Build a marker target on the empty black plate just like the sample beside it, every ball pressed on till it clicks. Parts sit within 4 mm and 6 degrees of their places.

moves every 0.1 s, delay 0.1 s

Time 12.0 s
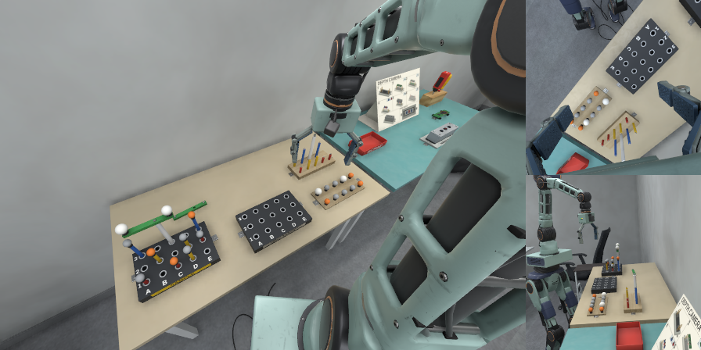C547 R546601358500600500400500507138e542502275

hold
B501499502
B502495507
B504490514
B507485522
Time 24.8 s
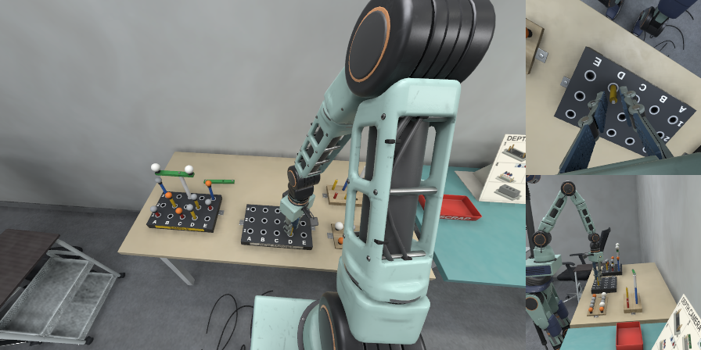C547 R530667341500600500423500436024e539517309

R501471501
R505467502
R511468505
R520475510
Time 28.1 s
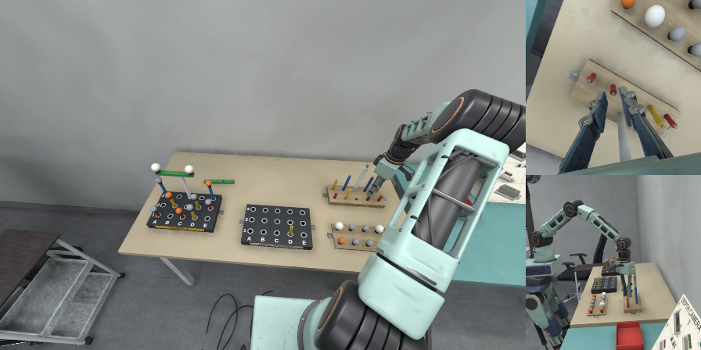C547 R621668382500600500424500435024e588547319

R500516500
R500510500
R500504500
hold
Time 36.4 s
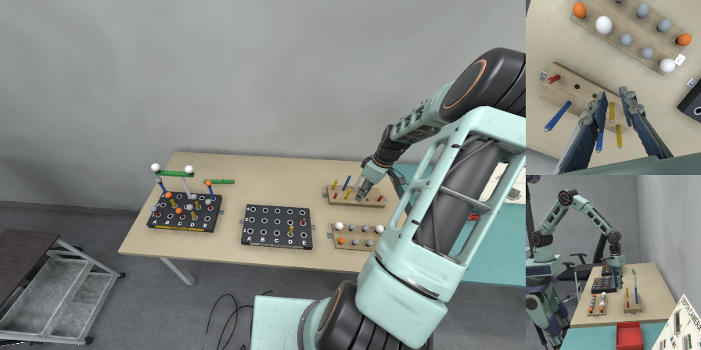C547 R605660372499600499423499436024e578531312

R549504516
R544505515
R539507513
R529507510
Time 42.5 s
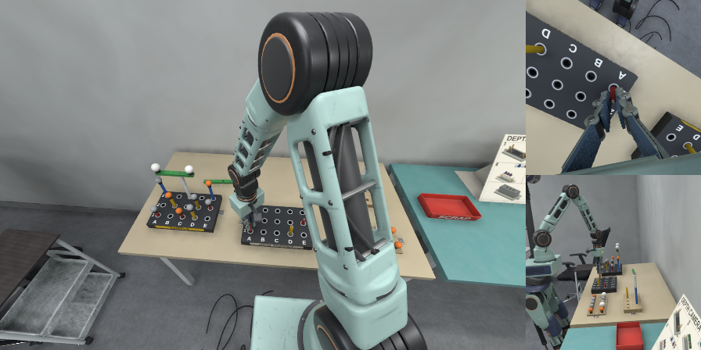C547 R491667344500600500423500436010e516521309

hold
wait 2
R499501500
R499502501
R499504501
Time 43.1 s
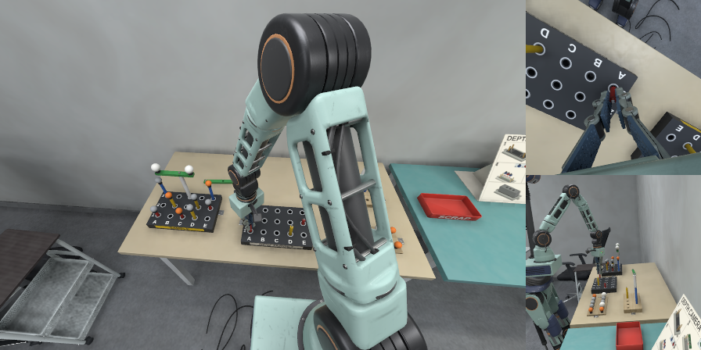C547 R491668344500600500423500436010e516521310

R500505500
R500506499
R500506499
R500506500
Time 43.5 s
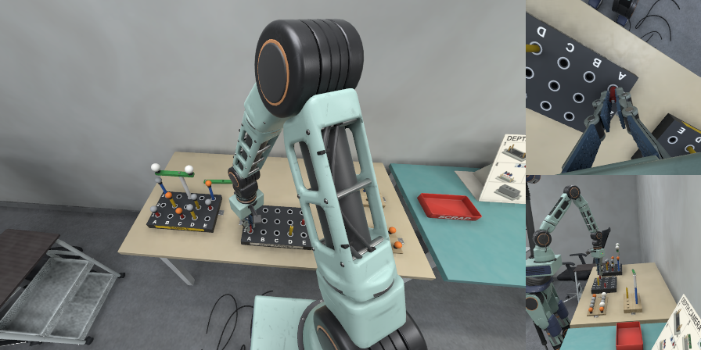C547 R491670344500600500423500436010e515522311

R500506500
R500506500
R500506500
R500505500
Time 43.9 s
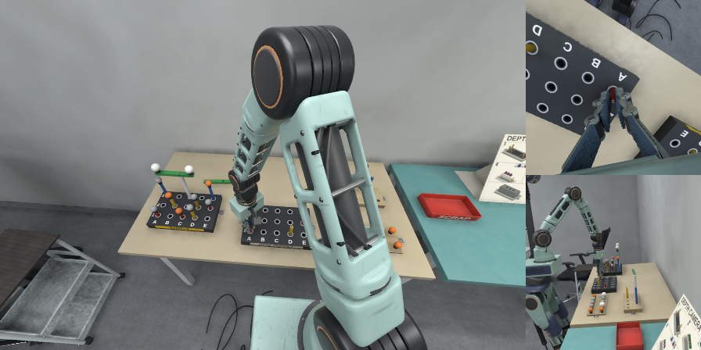C547 R491673344500600500423500436010e514524313

R500505500
R500504500
R500502500
hold
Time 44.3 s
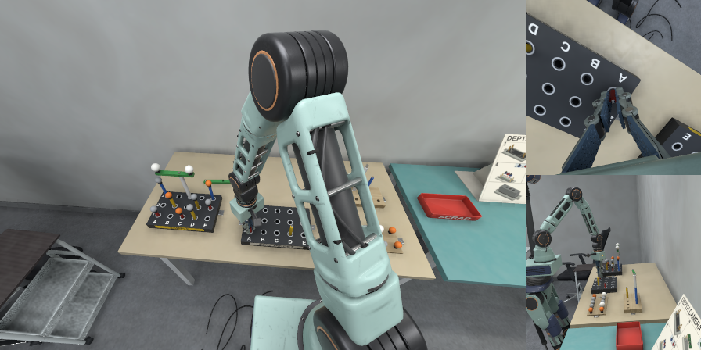C547 R491675344500600500423500436010e513525314

hold
R500500499500500500514
hold
R500500500
hold
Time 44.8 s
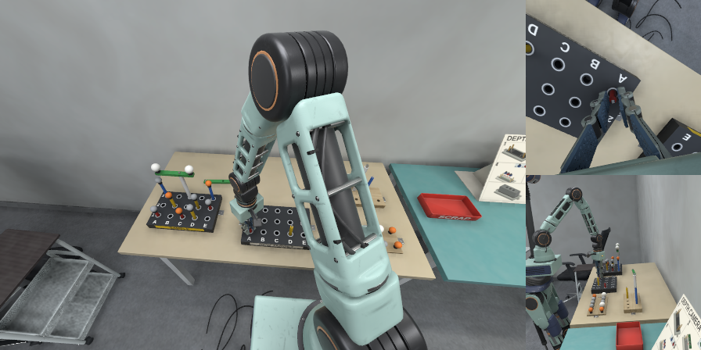C547 R491675344500600500423500436023e513525314

R501498500
R500494500
R500487500
R501479501
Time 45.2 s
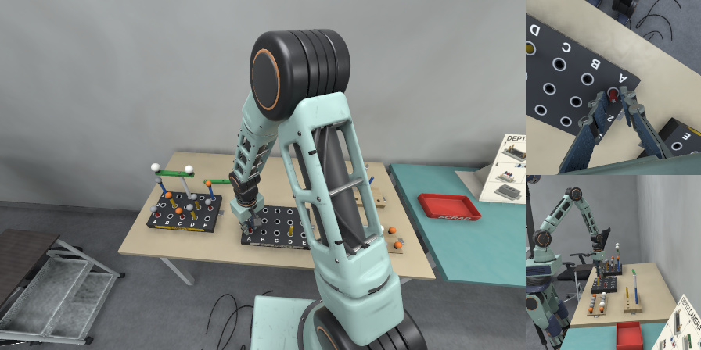C547 R491673344500600500423500436024e513525313

R504473502
R509471504
R517474508
R527481512
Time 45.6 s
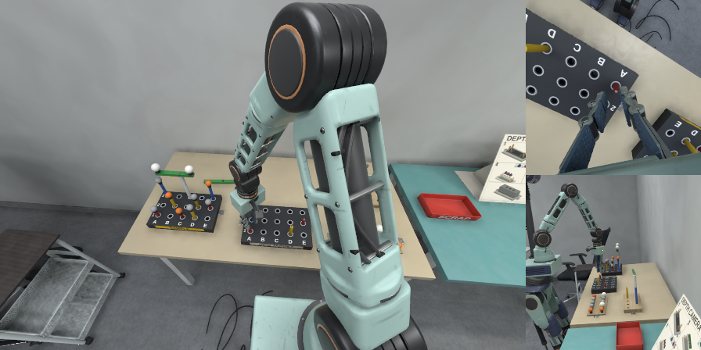C547 R493662345500600500423500436024e519518307

R535490515
R542498519
R547502521
R547504521
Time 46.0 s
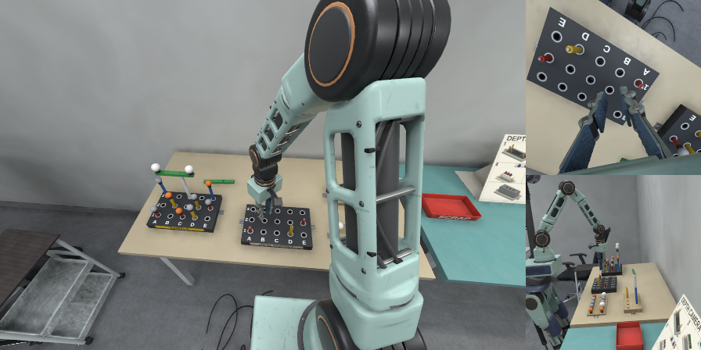C547 R508657351500600500423500436024e529515306

R547504521500500500500
R547504520
R548504521
R547503521
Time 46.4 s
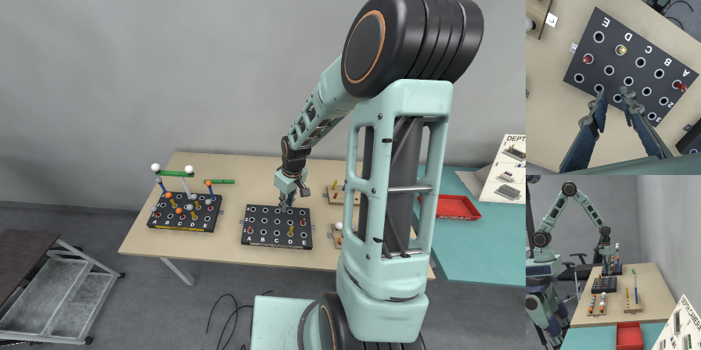C547 R529659360499600500423499436024e540518311

R547503520
R548503521
R547504521
R548504521
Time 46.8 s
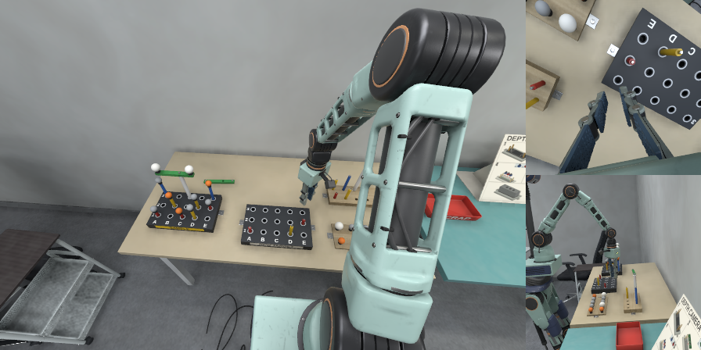C547 R549660369500600500423499436024e551522315

R547504521
R547504520
R544505519
R536506517
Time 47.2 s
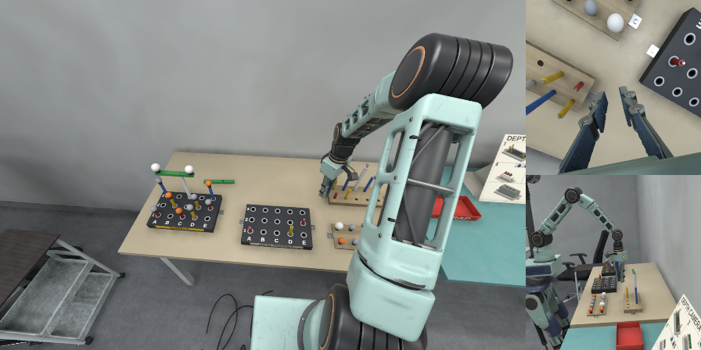C547 R571662378500600499423499436024e562529319

R528506513
R520507509
R512506505
R505504503
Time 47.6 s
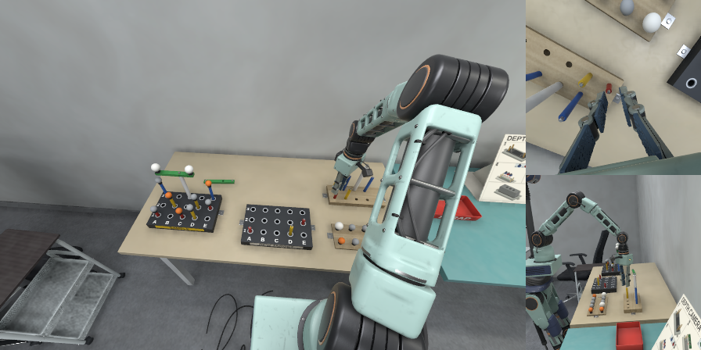C547 R584665384500600499423499436024e569535322

R501502501
R500501500
hold
hold
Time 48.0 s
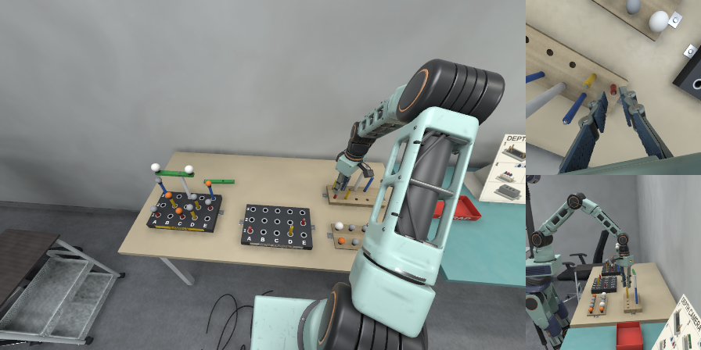C547 R585666385500600500423500436024e570537322

R499505500
R499512500
R499517501
R500518501
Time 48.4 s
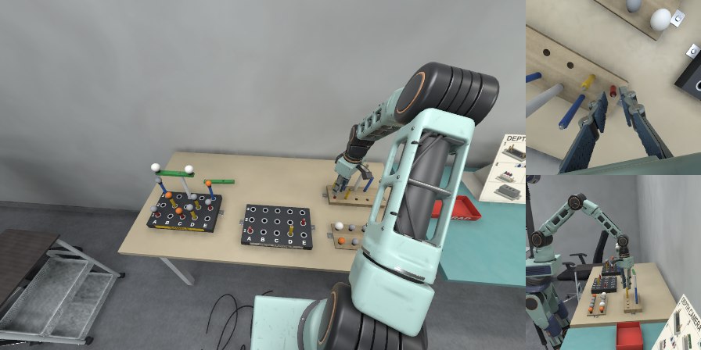C547 R585669385500600500423500436024e570538323

R500515500
R500510500
R500505500
hold
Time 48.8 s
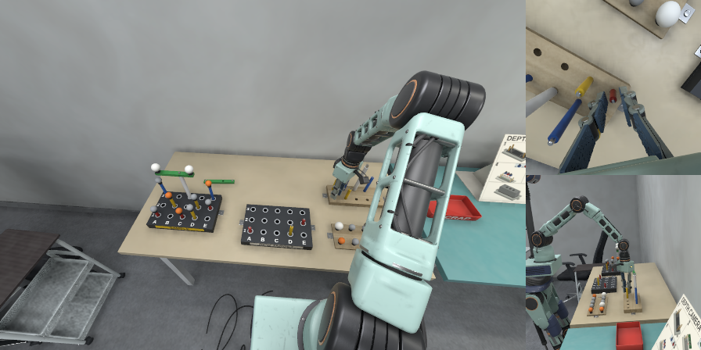C547 R585675385500600500423500436024e571542326

hold
R500500500500499500475
hold
hold
hold
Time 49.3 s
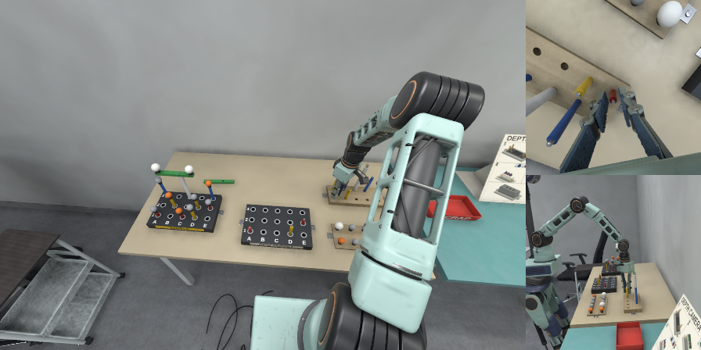C547 R585675385500600500424500435018e571542326

hold
hold
R500499500
R500495500
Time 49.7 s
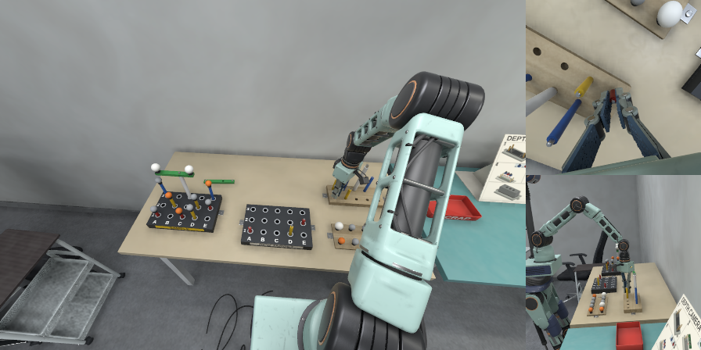C547 R585675385500600500424500435010e571542326

R500490500
R499482500
R498474499
R493470495
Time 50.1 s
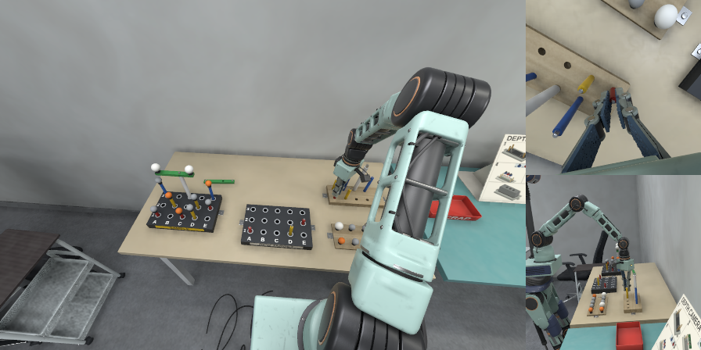C547 R585671385500600500424500435010e570539324

R486472491
R477479486
R470487481
R463496476
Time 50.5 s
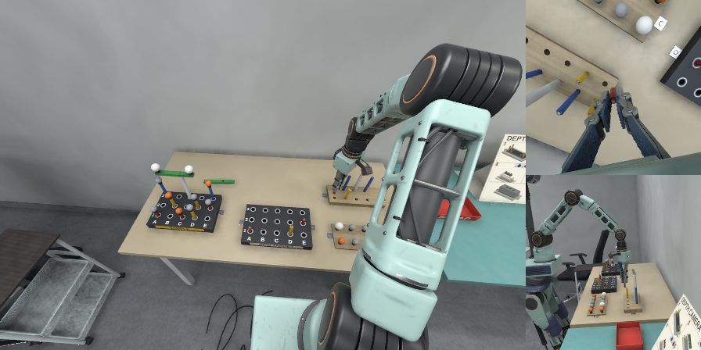C547 R579659381500600500424500435010e566530318

R459502473
R456505472
R456505472
R456505471
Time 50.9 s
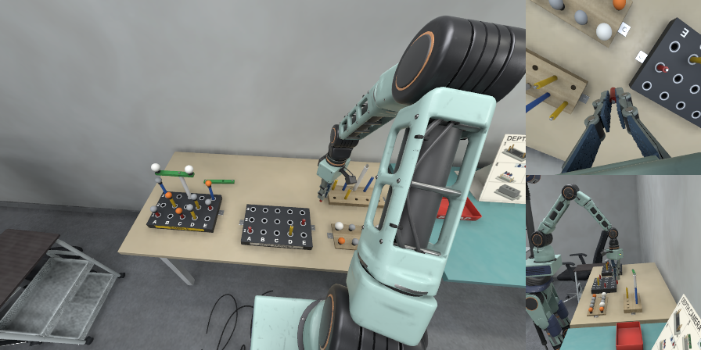C547 R561659370500600500424501435010e557522313

R456505471
R457505473
R456505472
R457505472
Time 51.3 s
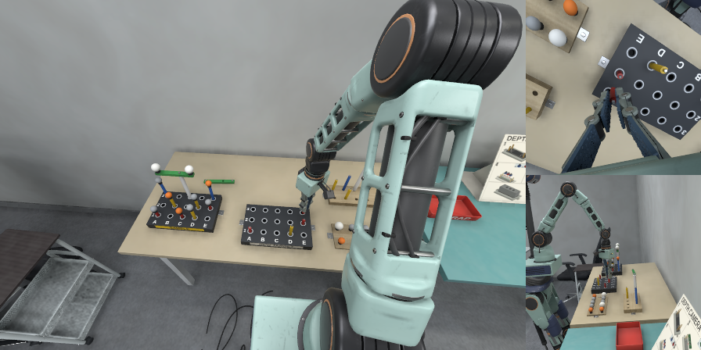C547 R542661358500600500424500435010e546518310

R459505474
R463507475
R470507480
R478507486
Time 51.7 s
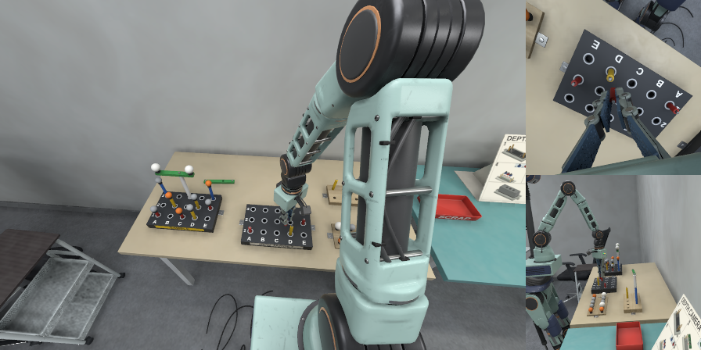C547 R524664346500600500424500435010e535516308

R486507491
R493506495
R498503498
R500501500
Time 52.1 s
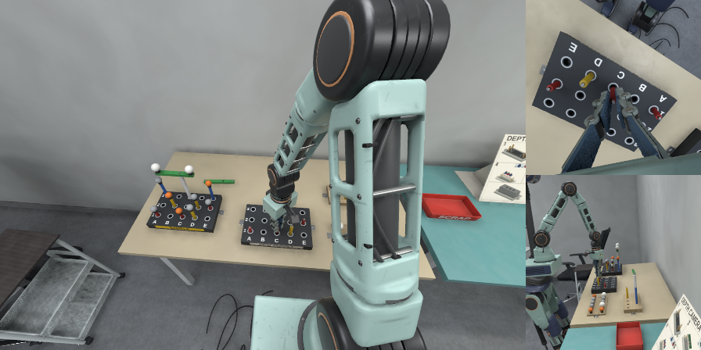C547 R517667342500600500424500435010e530517309

hold
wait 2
R500501501
R500503501
R501505501
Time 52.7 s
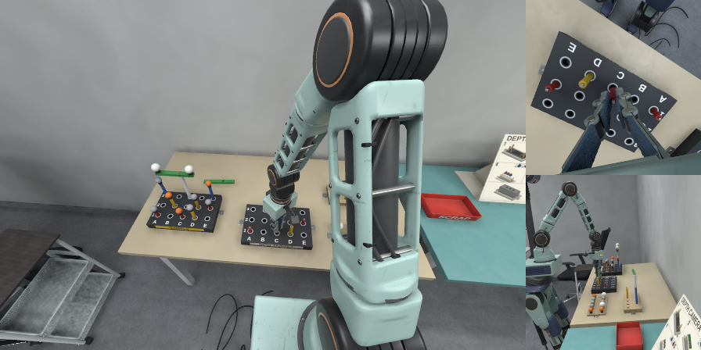C547 R517667342500600500424500435010e530517309

R501505500
R500506500
R500506499
R500506500
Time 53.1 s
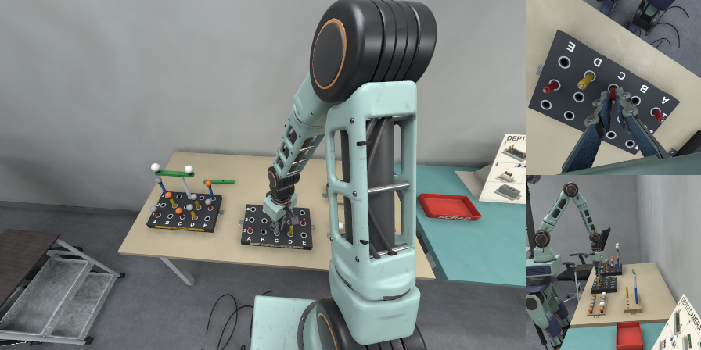C547 R517670342500600500424500435010e530519311

R500498501
hold
hold
hold
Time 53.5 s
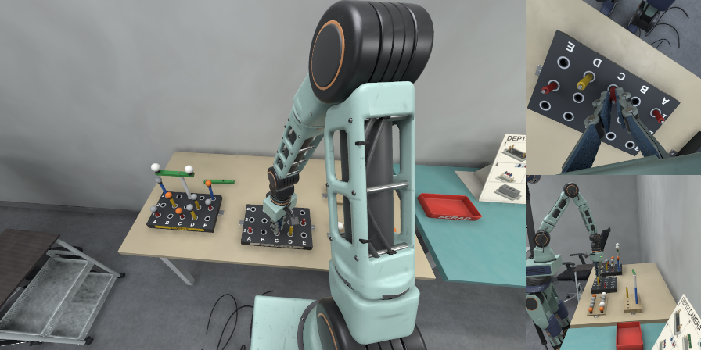C547 R517670342500600499424499435010e530519311

hold
hold
R500496500
R500492500
R500494499500501500500
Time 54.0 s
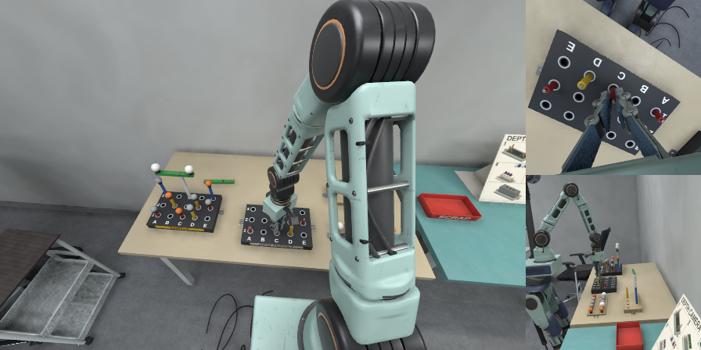C547 R517669342500600500424500435010e530518311

hold
hold
hold
R500501500
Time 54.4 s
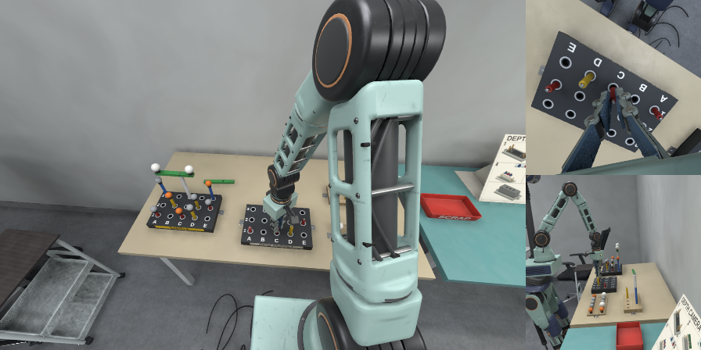C547 R517668342500600500423500436010e530517309

R500502500
R500504500
R500505499
R500506499
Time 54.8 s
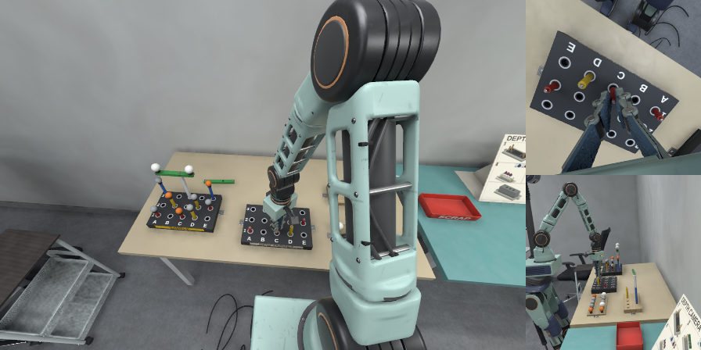C547 R517669342500600500423500436010e530518310

R501506500
R500506500
R500506500
R500505500
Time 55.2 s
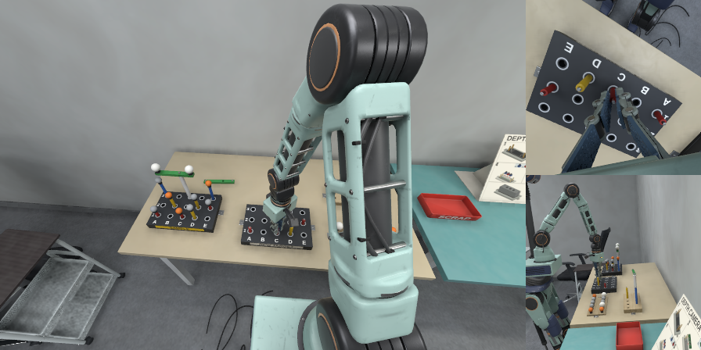C547 R517672342500600500423500436010e529520312

R500505500
R500505500
R500506500
R500505500
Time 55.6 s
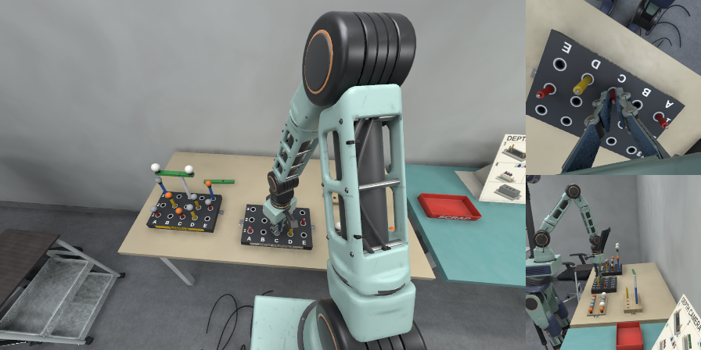C547 R517674342500600500423500436010e529521314

hold
hold
hold
R500500500500500500514
hold
